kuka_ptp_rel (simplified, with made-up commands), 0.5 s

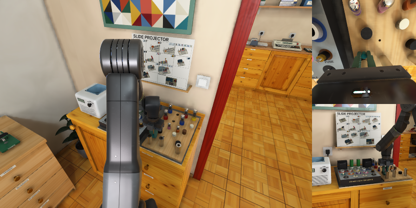R joints 23 43 93 0 44 26, 467 -247 44, 0 0 -100, -76 -65 0, 16. Torso joints 480. Base. Camera -87 -35 689, 75 -31 -58, -38 -92 0

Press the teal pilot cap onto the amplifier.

PTP_REL {A1 -6.15, A2 -4.33, A3 -7.40, A4 0.03, A5 11.76, A6 6.12}
GRIP(0.0)
